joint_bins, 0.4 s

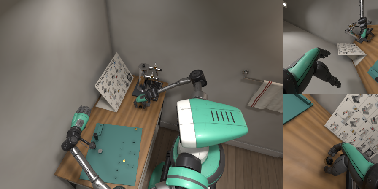R joints 53 90 -77 110 50 -29 43, 450 -412 795, 0 0 -100, 100 1 0, 44, tips 15 17 125, 24 75 125, 6 76 125, -10 40 66, -22 39 59. L joints 89 30 -57 66 122 -60 -76, 642 29 1161, 42 -50 -76, 14 86 -49, 96, tips 15 12 123, 21 -106 124, 4 -106 125, -13 -107 122, -28 -104 102. Torso joints 250. Base. Camera 169 502 2084, 18 -62 -76, -95 -30 2

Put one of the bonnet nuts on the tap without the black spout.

128 128 128 128 128 128 128 83 128 133 128 128 123 128 128 123 128 128 128 128 128 128 128 128 128 128 128 128 128 128 255 128 128 128 128 128 128 128 128 128 128 128 128 128 128 128 128 128 128 128
